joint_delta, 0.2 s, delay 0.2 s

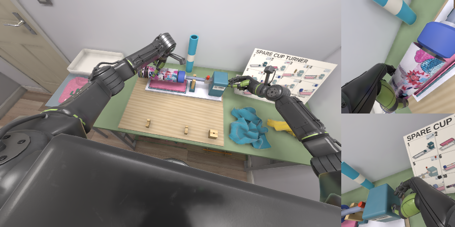R joints 42 42 -50 74 81 -31 49, 620 -188 873, 12 83 -55, 94 -28 -21, 22, tips 15 28 124, 24 65 126, 6 66 125, -10 40 66, -21 39 59. L joints 63 18 -60 57 28 -90 22, 607 239 865, -35 44 -83, -93 -7 36, 67, tips 15 -6 125, 22 -88 125, 5 -89 126, -10 -43 56, -22 -42 50. Torso joints 449. Base. Head 14 62. Camera 87 17 1399, 46 12 -88, 25 -97 0

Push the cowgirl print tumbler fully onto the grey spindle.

R500499500500499501502503t501497501i500500500m500500500r500500499l500500500 L506466497482495497508485t507453489i499525498m500523495r500500500l500500500 B500500500 E500499
